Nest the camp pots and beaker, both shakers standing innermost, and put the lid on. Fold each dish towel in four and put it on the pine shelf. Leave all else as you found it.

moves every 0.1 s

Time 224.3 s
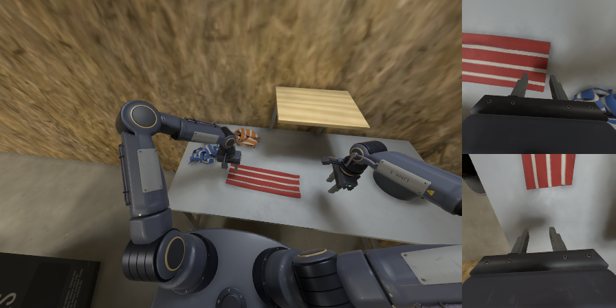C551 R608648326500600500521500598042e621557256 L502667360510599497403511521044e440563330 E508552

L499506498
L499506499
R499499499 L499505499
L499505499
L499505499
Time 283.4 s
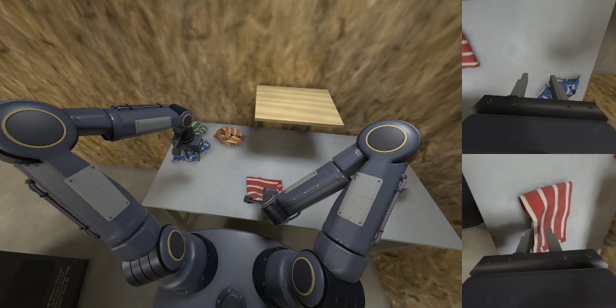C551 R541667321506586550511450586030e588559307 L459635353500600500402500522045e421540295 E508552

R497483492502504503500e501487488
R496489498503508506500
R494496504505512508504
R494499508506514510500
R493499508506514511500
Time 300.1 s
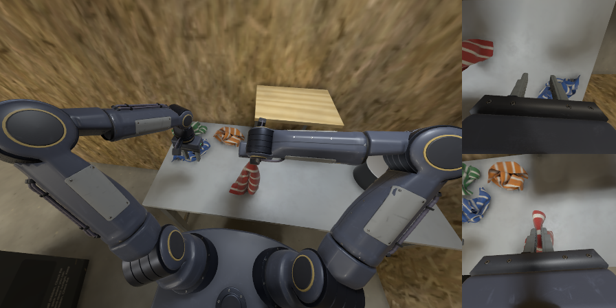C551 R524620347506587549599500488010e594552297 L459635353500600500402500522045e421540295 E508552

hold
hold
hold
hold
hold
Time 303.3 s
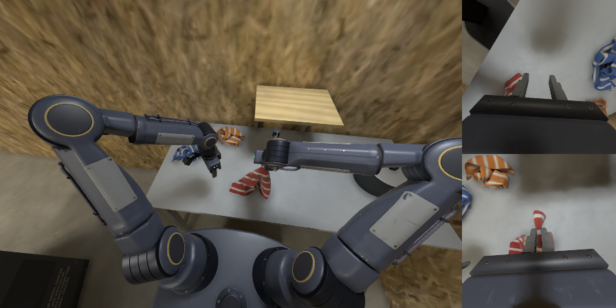C551 R539633349506587549599500488010e604557292 L480646343500600500450500586042e425545307 E508552

R511508500 L515508492500518500500e503510514
R510508500 L515508492500517500500
R508507500 L516510492500517500500
R506505500 L517512492500517500500
R505503500 L517514492500517499500
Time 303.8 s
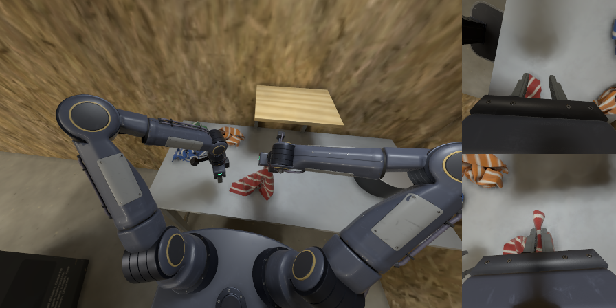C551 R544637349506587549599500488010e607558291 L489652339499600500482500598042e429550315 E508552

L517515493500517499500
L517516493500517500500
L518517493500518500500
L517516494501517500497
L516515494501516500500
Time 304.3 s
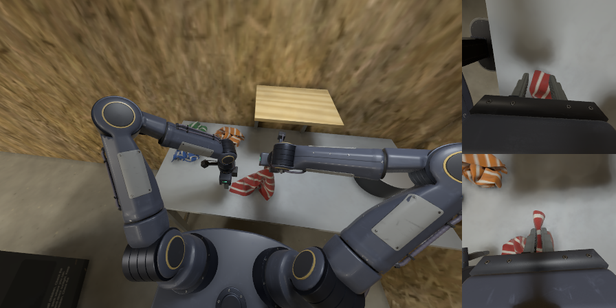C551 R545637350506587549599500488010e607558290 L498660336500600500513500599042e435556324 E508552

L515514494500515500497
L511510495500511499497
L507506497500507499500
hold
hold
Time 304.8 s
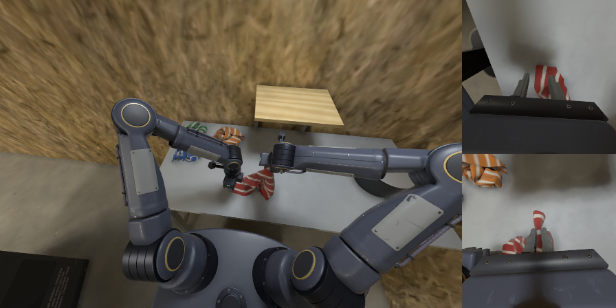C551 R545637350506587549599500488010e607558290 L503665334500600500530500595039e440560328 E508552

L499500499
hold
hold
L500499499
hold
R499499499 L501499499
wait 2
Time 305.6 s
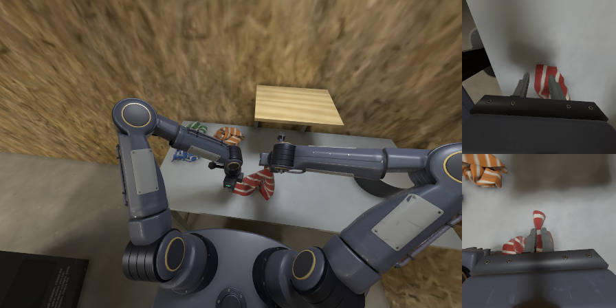C551 R545637350506587549599500488010e607558290 L503665334500600500530500596039e440560328 E508552

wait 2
L499501499
L500504499
L500505500
L500505500
L499505500e501506504
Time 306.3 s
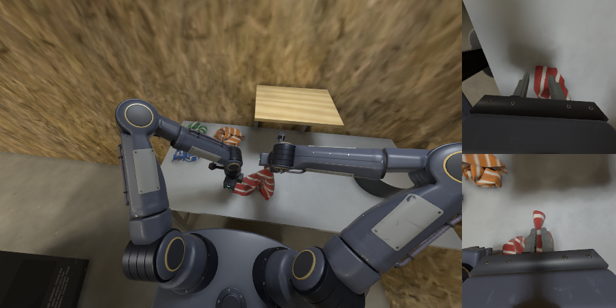C551 R545637350506587549599500488010e607558290 L503667334500600500530500596039e441561329 E508552

L500506499e501507505
L500506500
L500506500
L500505500
L500505499
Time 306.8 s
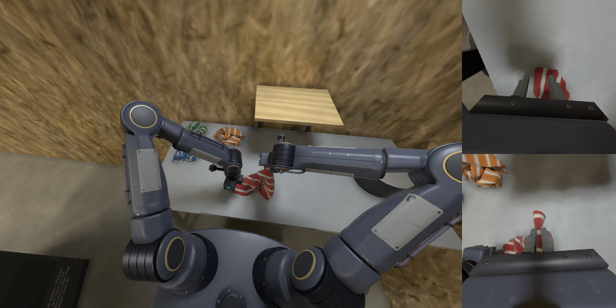C551 R545637350506587549599500488010e607558290 L504671335500600500530500596039e441564331 E508552

L500505499
L499506499500500501500
L499506500
L500505500
L500505500
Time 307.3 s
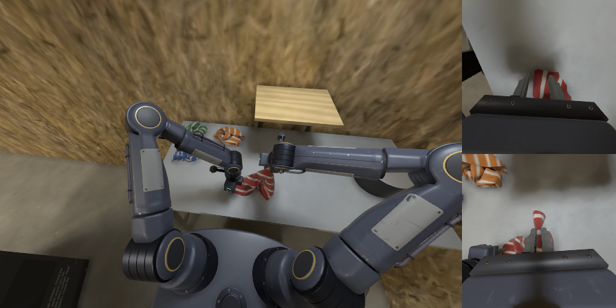C551 R545637350506587549599500488010e607558290 L504674335499600500530501596039e443566332 E508552

L500506499
L499506499
L500505499
L500505499
L500505500
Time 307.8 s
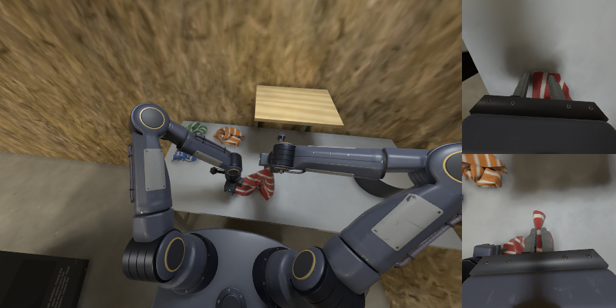C551 R545637350506587549599500488010e607558290 L504677335499600500530501596039e444567333 E508552

L499505500
L499504499
L499499499
hold
L500500499
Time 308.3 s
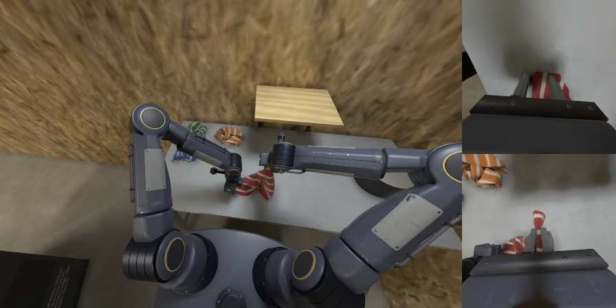C551 R545637350506587549599500488010e607558290 L504677335500600500530500596039e444568334 E508552

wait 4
L499501499
L499501499500500500493
hold
hold
L499501499500500500500
hold
hold
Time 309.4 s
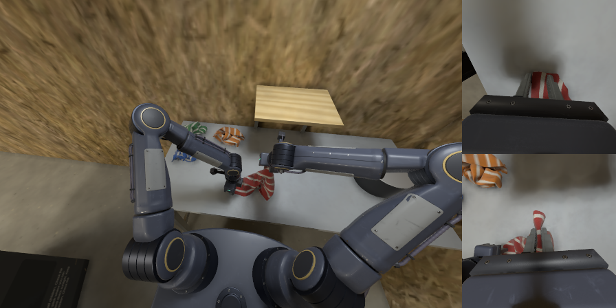C551 R545637350506587549599500488010e607558290 L504677335500600500530500596032e444568334 E508552

L500502499500500500490
L500502499500500500490
hold
hold
L499501498499500500492
hold
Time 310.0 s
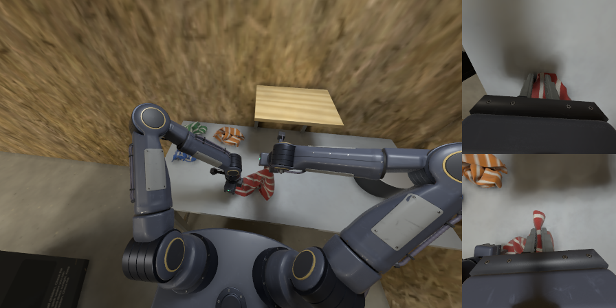C551 R545637350506587549599500488010e607558290 L504677335500600500530500596022e444568334 E508552

L499502498
hold
hold
hold
L499502499500500500494
hold
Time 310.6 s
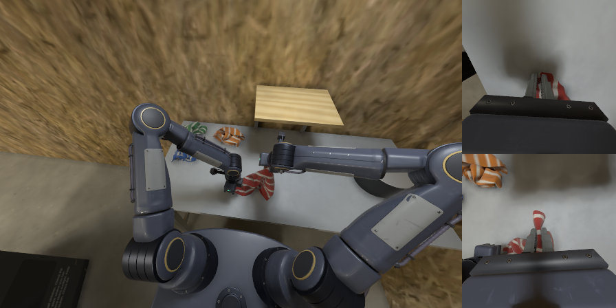C551 R545637350506587549599500488010e607558290 L504677335500600501530499595007e444568334 E508552

hold
hold
L499502499499500500495
hold
hold
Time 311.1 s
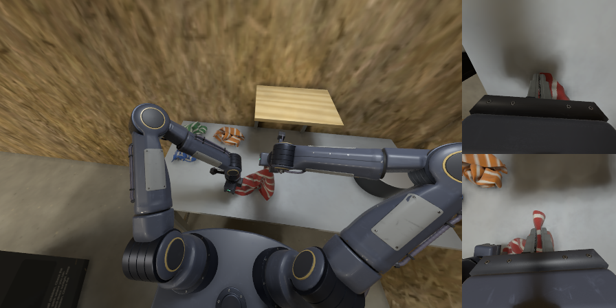C551 R545637350506587549599500488010e607558291 L504677335500600500530500595002e444568334 E508552

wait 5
L499499499
L499496499
L499490499
L498483499
L498478499
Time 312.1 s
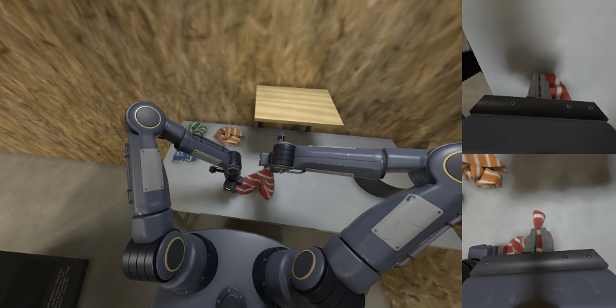C551 R545637350506587549599500488010e607558290 L503673335500600500530500595002e443565332 E508552

L497476499
L498475500
L497472501
R499500499 L497466504
L495462506
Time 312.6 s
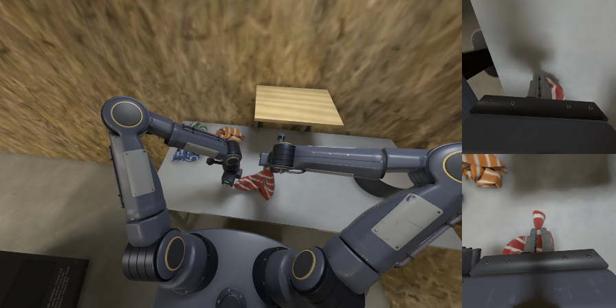C551 R544638350506587549599500488010e607558290 L502658336500600500530500595002e438557325 E508552

L494458508e485486483
L494456508e486487483
L495454509
L495455509
L494455509
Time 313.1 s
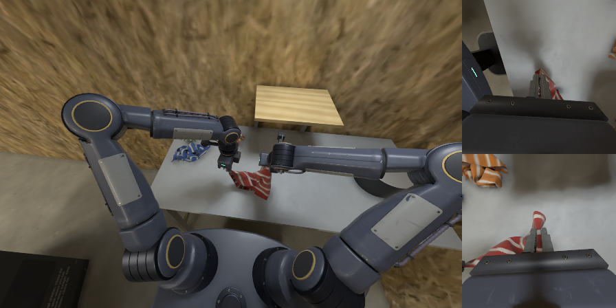C551 R544638350506587549599500488010e607558291 L499635341500600500530500595002e431549315 E508552

R501499499500500500510 L494455509
R502498499500500500505 L494454509
R503496499500500500518 L495455509500500501500
R503495499 L497456508e500495493
R504495498501500500519 L498454508
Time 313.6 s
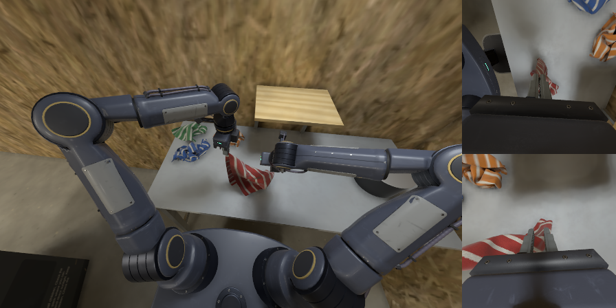C551 R546636350506587549599500488020e608557289 L497612346500600500530500595002e429544308 E508552

R504496498501499500500 L499454508
R506496497502497500523 L500454507
R508495497504493500500 L501454507
R510494496506489501510 L501455506
R512494496507485501500 L501453506
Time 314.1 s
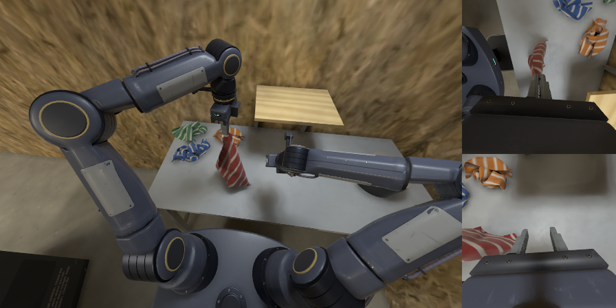C551 R550634348499583555600501499045e611555281 L497588350500600500530500595002e432541306 E508552

R513494495508484501500e518501463 L501455506
R513494495508484501500e517502463 L501457507
R513494494508484501504e516503462 L501461506
R512494495508484501500 L500472504
R511495494508484502500 L500482502
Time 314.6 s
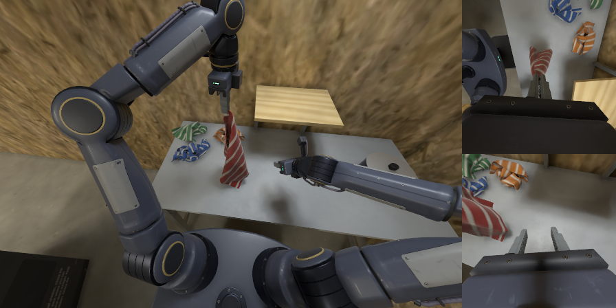C551 R556631346481575563596501528049e619556262 L497570353500600500530500595002e440541308 E508552

R507498495508484503500
R503501495509484504500
R497504496509485505500 L499500500
R494506495509486507500
R491508495508486508500e523542492 L499499499
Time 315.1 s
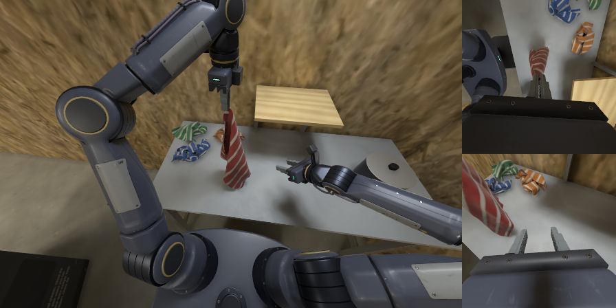C551 R556633344457562566585503552049e628567251 L497568353499600500530500595002e441541309 E508552

R491509495508486508500
R492509496509486507500
R492509495509486507500
R491508495509485507500
R491508494508485507500
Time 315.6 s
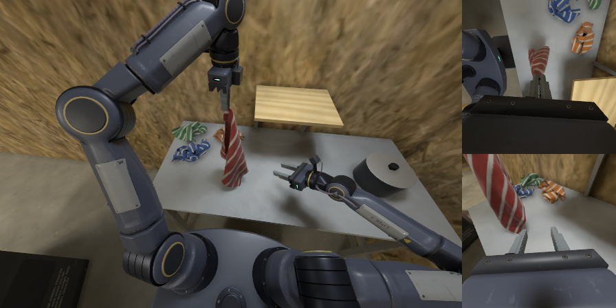C551 R553637342436547561571505571049e639602246 L497568353499600500530500595002e441541309 E508552

R491508495508485507500
R491508494509485507500
R492508494508486507500
R492507494507488506500
R494505495506491505500
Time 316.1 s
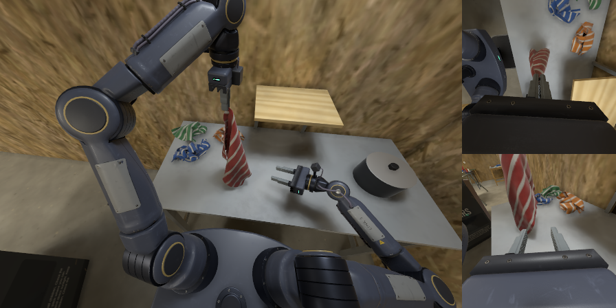C551 R549642340417529547549501587049e634638244 L497568353499600500530500595002e441541309 E508552

R496503497504494503500
R498501498502497501500
hold
hold
hold
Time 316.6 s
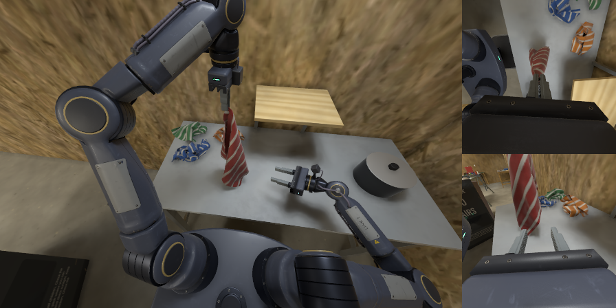C551 R548643339414526544546500589049e632643244 L497568353499600500530500595002e441541309 E508552

hold
hold
L498499499
hold
hold
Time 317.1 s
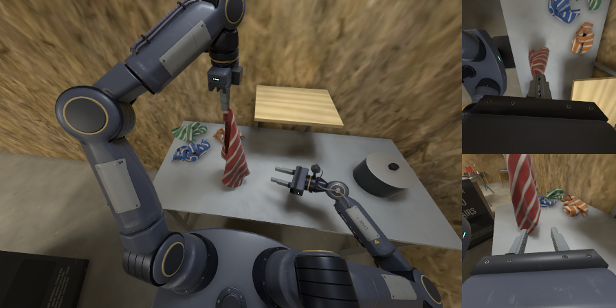C551 R548643339414526544546500589049e632643244 L497568353499600500530500595002e441541309 E508552

hold
hold
hold
hold
hold
